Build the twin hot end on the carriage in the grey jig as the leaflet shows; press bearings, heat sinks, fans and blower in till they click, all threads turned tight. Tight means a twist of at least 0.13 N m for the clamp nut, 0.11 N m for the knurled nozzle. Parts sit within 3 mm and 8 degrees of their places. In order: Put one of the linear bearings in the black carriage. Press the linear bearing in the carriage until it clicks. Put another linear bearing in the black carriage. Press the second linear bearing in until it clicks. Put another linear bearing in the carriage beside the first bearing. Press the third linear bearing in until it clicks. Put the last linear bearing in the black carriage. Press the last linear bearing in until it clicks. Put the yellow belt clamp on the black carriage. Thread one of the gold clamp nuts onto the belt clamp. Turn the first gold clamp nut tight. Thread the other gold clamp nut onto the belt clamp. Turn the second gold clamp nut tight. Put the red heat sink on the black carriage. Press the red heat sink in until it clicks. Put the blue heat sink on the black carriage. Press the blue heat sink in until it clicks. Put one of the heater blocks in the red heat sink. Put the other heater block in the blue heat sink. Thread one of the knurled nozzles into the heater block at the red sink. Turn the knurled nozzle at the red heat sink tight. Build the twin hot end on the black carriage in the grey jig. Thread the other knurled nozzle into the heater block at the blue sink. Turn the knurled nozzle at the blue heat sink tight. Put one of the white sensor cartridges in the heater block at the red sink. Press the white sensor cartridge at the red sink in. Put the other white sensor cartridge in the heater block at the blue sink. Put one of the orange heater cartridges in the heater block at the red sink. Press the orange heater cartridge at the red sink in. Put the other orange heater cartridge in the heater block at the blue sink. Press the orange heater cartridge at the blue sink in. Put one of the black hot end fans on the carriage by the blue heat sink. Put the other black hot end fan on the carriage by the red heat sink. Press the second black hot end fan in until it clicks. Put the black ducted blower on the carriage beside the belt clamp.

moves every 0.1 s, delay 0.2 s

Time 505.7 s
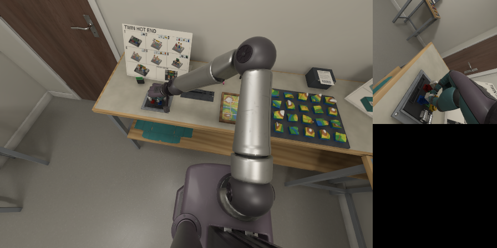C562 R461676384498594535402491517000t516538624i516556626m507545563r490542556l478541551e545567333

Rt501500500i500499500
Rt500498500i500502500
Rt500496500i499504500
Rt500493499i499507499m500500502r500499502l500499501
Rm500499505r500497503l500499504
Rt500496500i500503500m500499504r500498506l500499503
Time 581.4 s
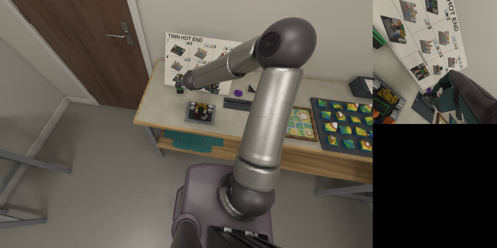C562 R532659384550587498519492598000t516538624i516558625m506545563r490543556l478542551e547549317

R458514458
R462523461
R473534471
R485541482
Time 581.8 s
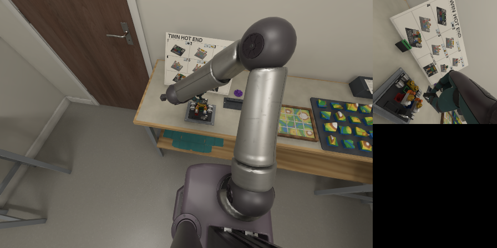C562 R516662369550587498519492598000t516538624i516558625m506545563r490543556l478542551e538549317

R496539492
R501531497
R503518499
hold
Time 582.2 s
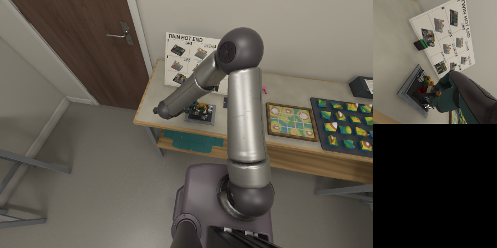C562 R509675361550587498519492598000t516538624i516558625m506545563r490543556l478542551e529558324

R501501500
hold
hold
hold
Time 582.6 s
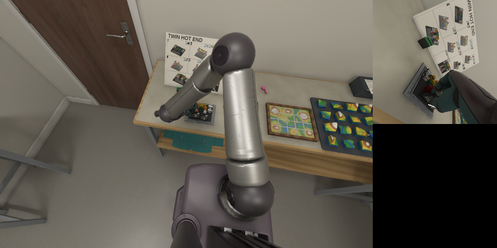C562 R509680361550587498519492598000t516538624i516558625m506545563r490543556l478542551e528562326

hold
hold
R501499498
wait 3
R500501497504499495500
R498504496508499490500e477517506
R496506495510499486500
R496506496510499486500
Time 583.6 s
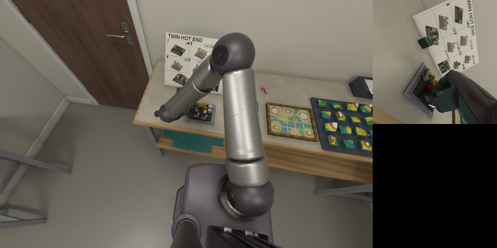C562 R509680361550587498519492598000t516538624i516558625m506545563r490543556l478542551e527562327

R499505497507500490500
R500505497
hold
R501501498
